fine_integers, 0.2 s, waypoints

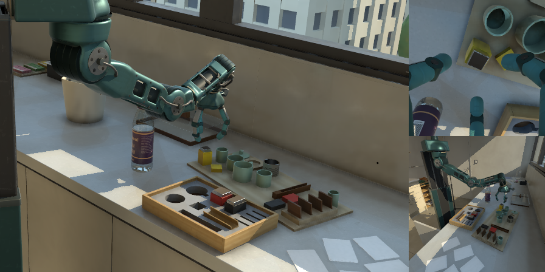R 537 380 980, 0 0 -100, 9 -100 0, 67, tips 0 -42 153, 36 21 153, -36 21 152. Base. Camera -145 -1353 1663, 34 87 -35, 94 -34 7
53713,38020,98036,31374,1442,-37,6698,0,-4200,15289,3580,2067,15258,-3640,2102,15248,0,0,0

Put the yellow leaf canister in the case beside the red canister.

53830,37866,95324,31375,2129,83,5860,0,-3600,15289,3180,1767,15258,-3240,1801,15248,1,0,0
